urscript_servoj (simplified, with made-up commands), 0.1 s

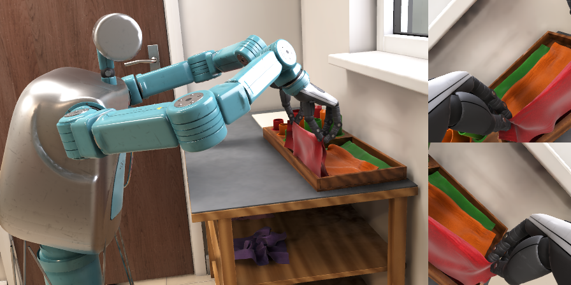R joints 122 39 -80 90 70 -80 46, 695 -196 128, 0 0 -100, 100 7 0, 0, tips 12 45 122, 22 52 124, 3 56 125. L joints 124 7 -83 76 64 -89 72, 675 -7 127, 0 -1 -100, -100 -7 0, 0, tips 14 -45 125, 23 -54 125, 4 -52 126. Torso joints 70. Base. Camera 395 -1242 442, 4 96 -28, 99 -7 -9
right: servoj([2.1219, 0.6876, -1.4025, 1.5630, 1.2256, -1.3916, 0.8098])
right: rq_move(255)
right: set_thumb([0.012, 0.045, 0.122])
right: set_index([0.022, 0.052, 0.124])
right: set_middle([0.003, 0.056, 0.125])
left: servoj([2.1642, 0.1259, -1.4477, 1.3339, 1.1151, -1.5620, 1.2520])
left: rq_move(255)
left: set_thumb([0.014, -0.045, 0.125])
left: set_index([0.023, -0.054, 0.125])
left: set_middle([0.004, -0.052, 0.126])
set_torso([0.070])
set_base([0.000, 0.000, 0.0000])

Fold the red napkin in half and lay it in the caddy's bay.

right: servoj([2.1092, 0.6896, -1.4056, 1.5629, 1.2142, -1.3756, 0.8069])
right: set_thumb([0.019, 0.071, 0.109])
right: set_index([0.019, 0.033, 0.115])
right: set_middle([0.005, 0.044, 0.119])
left: servoj([2.1543, 0.1212, -1.4568, 1.3267, 1.1035, -1.5552, 1.2494])
left: set_thumb([0.019, -0.079, 0.107])
left: set_index([0.019, -0.035, 0.116])
left: set_middle([0.005, -0.040, 0.119])
